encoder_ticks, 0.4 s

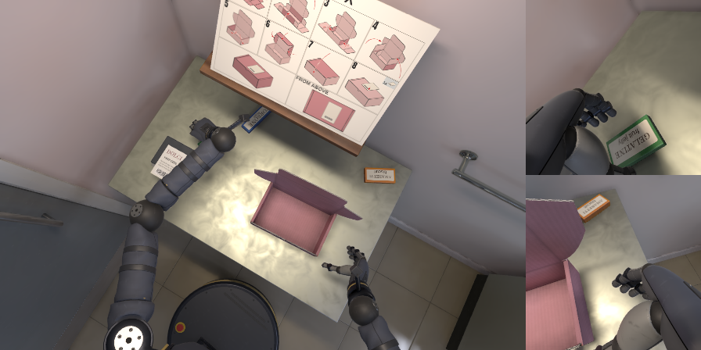R joints 106 41 -119 106 72 -42 116, 570 -85 113, -5 63 -77, 86 -37 -35, 90, tips 15 -6 124, 21 99 125, 4 99 125, -13 100 122, -28 99 105. L joints 64 42 -52 58 26 -98 85, 631 505 58, -7 1 -100, -14 -99 0, 72, tips 15 -3 124, 21 -90 125, 4 -91 125, -13 -91 122, -27 -93 108. Torso joints 635. Base. Camera 434 114 1231, 17 13 -98, 63 -78 0
3256,2510,697,3257,2869,1568,3367,90,15,-6,124,21,99,125,4,99,125,-13,100,122,-28,99,105,2771,2521,1460,2713,2341,930,3010,72,15,-3,124,21,-90,125,4,-91,125,-13,-91,122,-27,-93,108,635,0,0,2048

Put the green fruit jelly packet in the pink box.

3256,2510,697,3257,2870,1568,3367,90,15,-6,124,21,99,125,4,100,125,-13,100,122,-28,99,105,2766,2518,1459,2708,2337,940,3013,61,15,-10,124,21,-84,125,4,-86,125,-13,-86,122,-27,-85,109,635,0,0,2048
